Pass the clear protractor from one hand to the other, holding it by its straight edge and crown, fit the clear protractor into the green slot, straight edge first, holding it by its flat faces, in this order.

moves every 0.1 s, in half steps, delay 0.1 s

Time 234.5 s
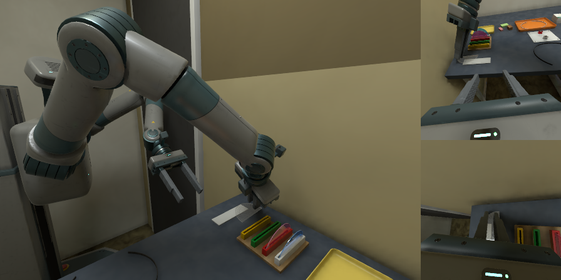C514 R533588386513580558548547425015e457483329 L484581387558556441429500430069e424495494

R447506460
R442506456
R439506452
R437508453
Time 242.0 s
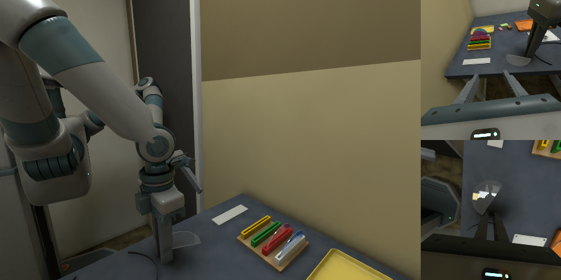C514 R471592340500600499562499421015e417461321 L484581386558556441429500430069e424495494

R482504562502512499500e513512489
R487504565503512501500e520516489
R494504565503514501500e525520488
R497504564503512501500e529524485
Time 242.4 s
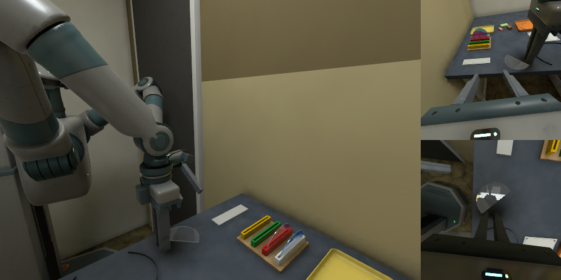C514 R469592348500600499557499418015e418463320 L483581386558556441429500430069e424495494

R506504563502514499500e536526487
R511504561502512499500e539528485
R500500500500500500500
R497498499500500500500
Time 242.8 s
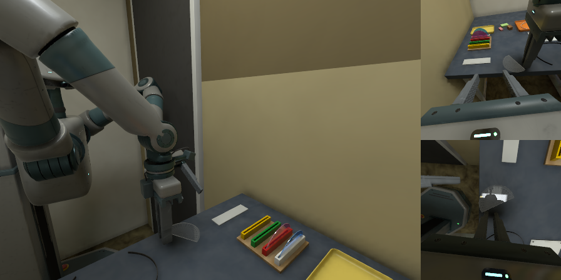C514 R470592352500600499555500416016e420464320 L484581387558556441429500430069e424495494

hold
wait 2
R496498501
R497498505e506506494
R499498509e509512489
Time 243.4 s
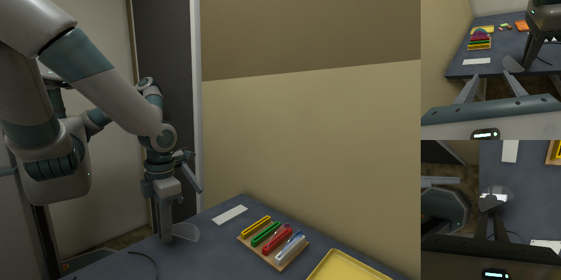C514 R470592352500600499555500416016e420464320 L484581386558556441429500430069e424495493

R500498513e512516484
R500498515e512518484
R500498515e513520483
R503498516e513522481
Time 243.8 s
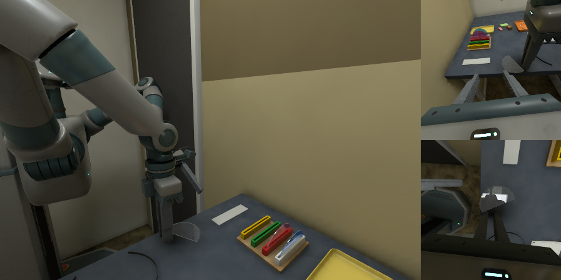C514 R470592354500600499555500416016e421466317 L484581386558556441429500430069e424495493

R503500516e515524481
R503500516e515524481
R505500515e515524481
R505500515e515524481
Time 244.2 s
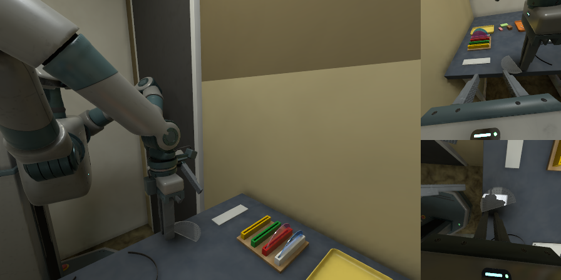C514 R471592356499600499555500416016e422469314 L484581386558556441429500430069e424495493

R504500513e517524482
R505500515e517526480
R504500513e517526482
R504500513e517528482
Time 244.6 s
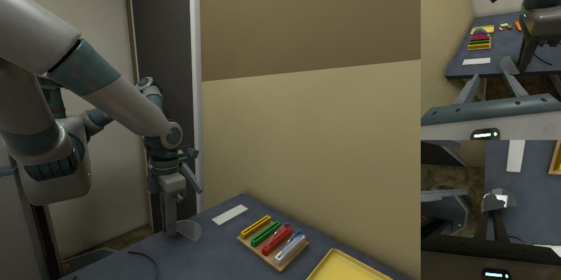C514 R472592358499600499555500416016e424472312 L484581386558556441429500430069e424495493

R507500515e517528482
R507500515e520528483
R506500511e515522487
hold
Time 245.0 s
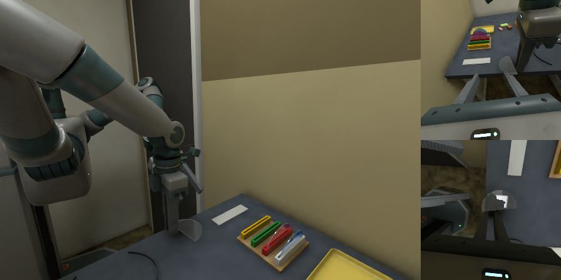C514 R473592360499600499555500416016e426476309 L484581386558556441429500430069e424495493

hold
hold
hold
R497492499
R497484497501500497500
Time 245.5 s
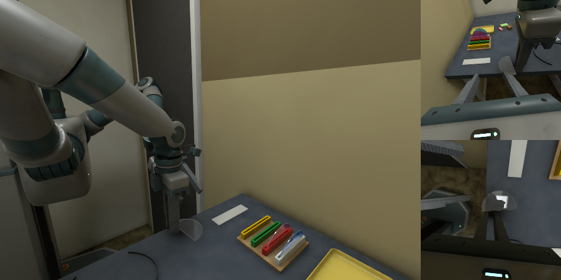C514 R473592361499600499555500416016e426477309 L484581386558556441429500430069e423495493

R504478492506492492500
R513474488513486481500
R525478486519478475500
R533484485522474470500
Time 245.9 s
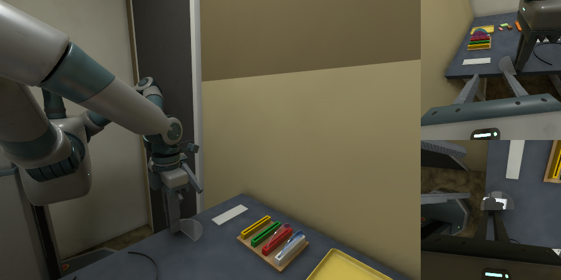C514 R475588359506600505559500419016e419479303 L484581386558556441429500430069e423495493

R539490485523472467500
R540494487523472467500
R541494489523472467500
R539494490523472465500
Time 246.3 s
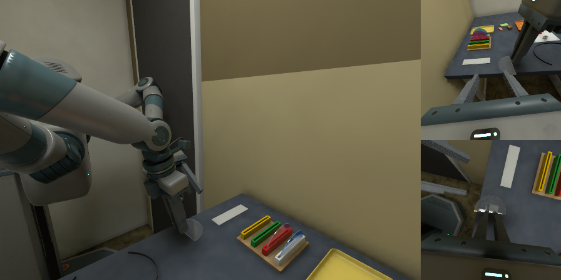C514 R481588357521596519571499429016e409488292 L484581386558556441429500430069e423495494

R539494490523472465500
R539492490524472465500
R539492490525472467500
R539492490525472467500
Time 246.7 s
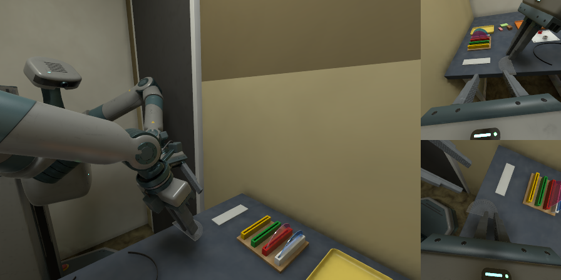C514 R487587355533587536580494440016e400499284 L484581386558556441429500430069e424495494

R538496488523474467500
R534502489522474470500
R523510493516482478500
R513514496
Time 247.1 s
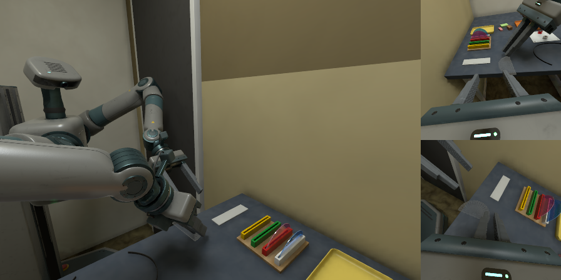C514 R493587353540576551586488450016e395513278 L484581386558556441429500430069e423495494

R504516499
R501512502
R497506505499500498500
R496502508
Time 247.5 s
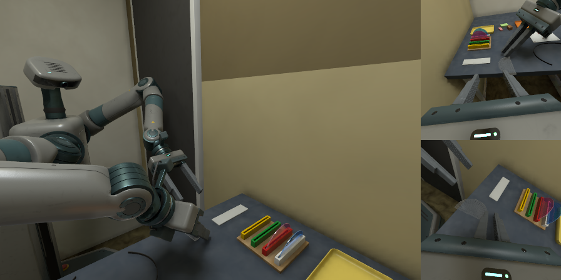C514 R494589353541574553586486452016e395515277 L484581387558556441429500430069e423495494

R495502516
R495502525
R495502535
R494504542
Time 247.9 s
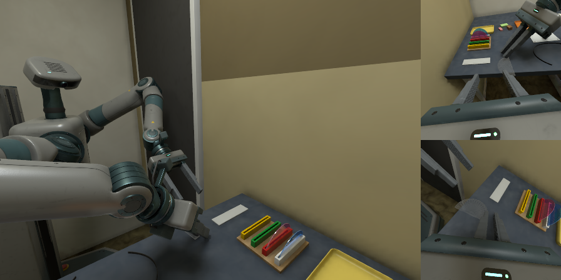C514 R493589356542574553586486452016e396514278 L484581386558556441429500430069e424495494

R495504544
R494504546
R494504546
R494504546
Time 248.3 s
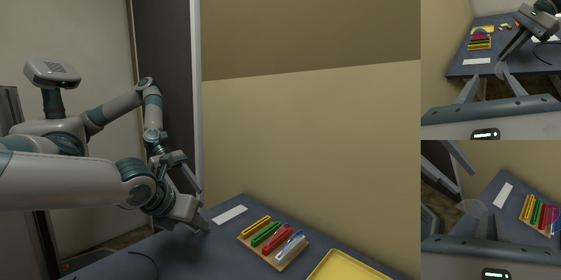C514 R493589362542574552586486452016e400512279 L484581386558556441429500430069e424495493

R493504544
R494504542
R493504538
R494504533
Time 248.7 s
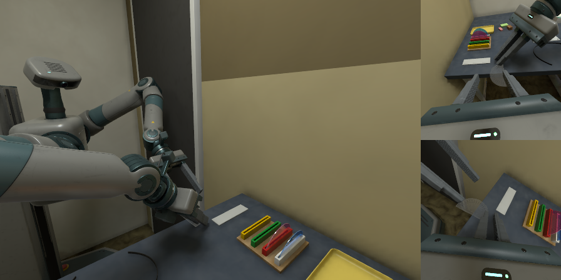C514 R493589368542574553586486452016e404510280 L484581386558556441429500430069e424495493

R495504531
R496504528
R495504525
R496504520
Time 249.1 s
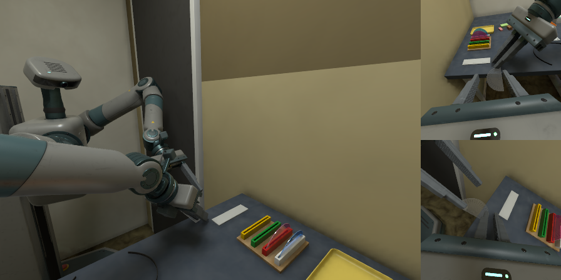C514 R492589372542574553586486452016e407509281 L484581386558556441429500430069e423495493

R497504516
hold
hold
hold
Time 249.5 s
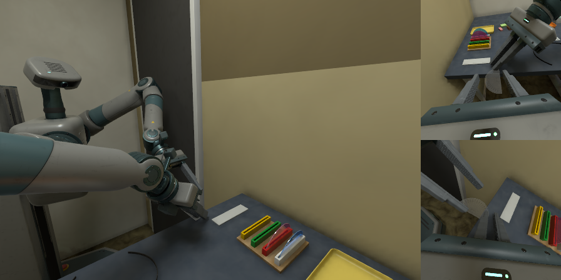C514 R492589374542574553586486452016e409509281 L484581386558556441429500430069e423495493

hold
R496502501 L501508496500502500500
L505520490500506500500
L508534485500510500500
L511540482499510498500
L510538484499508498500
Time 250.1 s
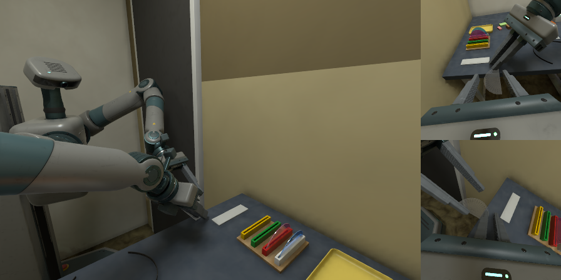C514 R492589374542574553586486452016e408509281 L485585385556556439426500432069e426500493

L508530487
L506522492
L503514495500502500500
hold
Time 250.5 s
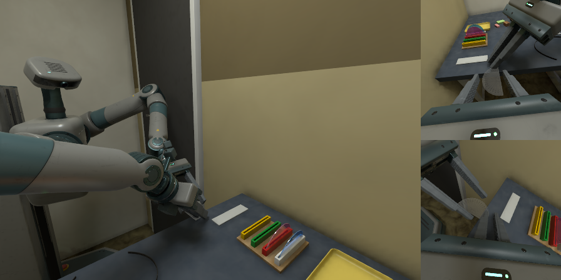C514 R492589374542574553586486452016e408509281 L486590383555556437424500434069e428505492

hold
hold
L498498501500500500481
hold
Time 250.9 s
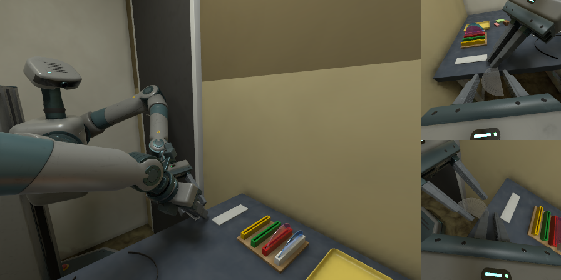C514 R492589374542574553586486452016e408509281 L486590383554556437424500435069e428505492

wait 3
L497498499500500500495
hold
hold
R497488499
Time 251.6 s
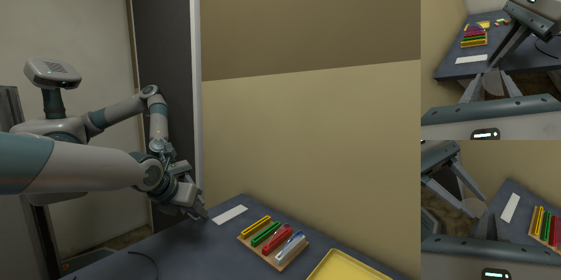C514 R492589374542574553586486452016e408509281 L486590383554556437424500435054e428505492

R501472496 L496494501
R502446493 L490478509
R503426491 L483456520501502497500
R501414489498500501500 L476430531510512491500
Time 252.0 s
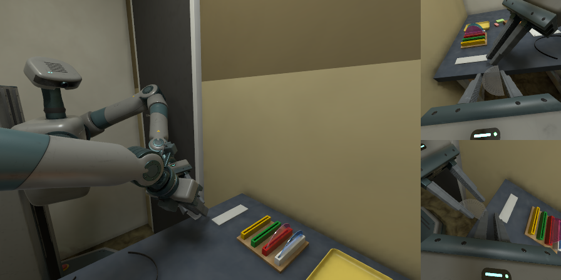C514 R493583373541574552586486452016e406508281 L486588383554556437424500435054e427502493

R500408487 L472416536520524483500
R495408485 L472416538529534474500
R491406486499498503500 L474424536535542470500
R482408489504496505500 L477436533535546466500
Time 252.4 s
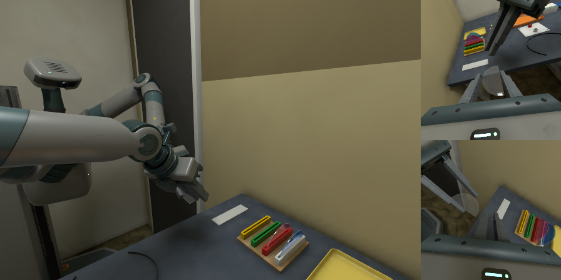C514 R493570370541575552587486452016e401507281 L482576389551558436416517448054e418487494

R477410493509494508500 L483442531537548465500
R468418500518490509500 L484450528535550466500
R462426506527486512500 L487454525535552464500
R460442513534484514500 L488458523533552464500
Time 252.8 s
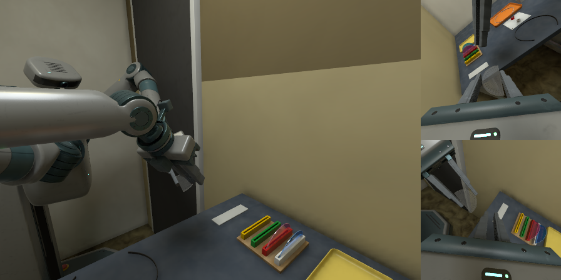C514 R489557370536573558589493455016e397511279 L479568393546561435412540476054e411476494

R462456520538482515500 L490460522532552462500
R466468526540482514500 L490464520530552463500
R469474527540482514500 L489464518528552462500
R472480530542482512500 L490466516526554462500
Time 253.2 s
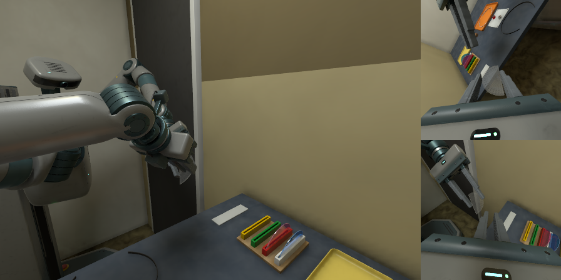C514 R484551373524561575593509463016e397521276 L478562396539563433419559508054e407473497

R474484531542482512500 L492466515523554461500
R477490535542484512500 L494468514523554459500
R479492538540484512500 L495468512520554458500
R482496542538484513500 L496468508520552456500
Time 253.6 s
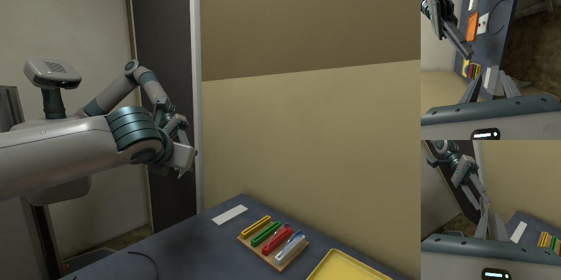C514 R480550378513544589594522475016e399529274 L477558398533564431440571537054e407475504

R484498541533486511500 L497470505517550455500e512524536
R489502539523490507500 L498472501514546458500e514524529
R493502532516494503500 L499474498511540461500
R495502523 L498478494507532468500
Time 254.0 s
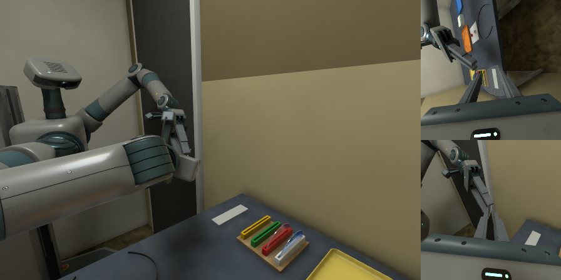C514 R479550384506531595594529485016e403535274 L478553398530563428469578555054e409478509

L498484492505522475500
L498488494501514485500
hold
hold
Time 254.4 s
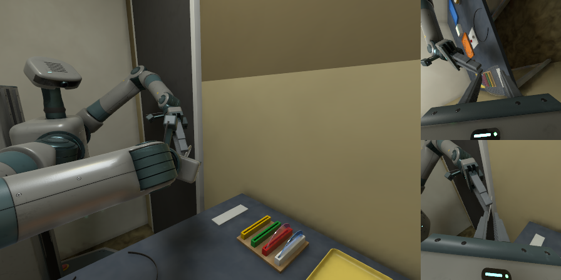C514 R479550385505530595594530486016e404535274 L478552397529561426483579559054e410480511

hold
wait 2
R498500513
R496504527
R496506541499498503500
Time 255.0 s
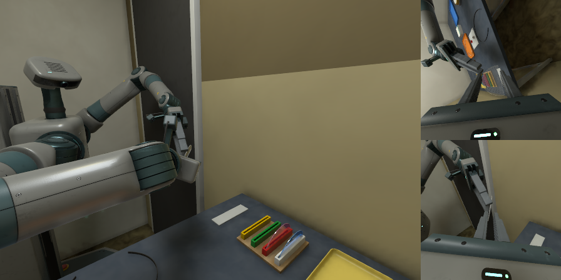C514 R479550386505530595594530486016e405535275 L478551397529561426483579559054e410480511

R494510548
R496508545
R496508539
R496504527
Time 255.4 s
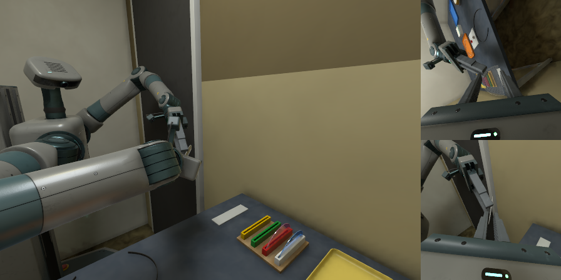C514 R478552392504530595594531487016e410535276 L478552397529561426483579559054e410480511

R495502518
hold
hold
hold
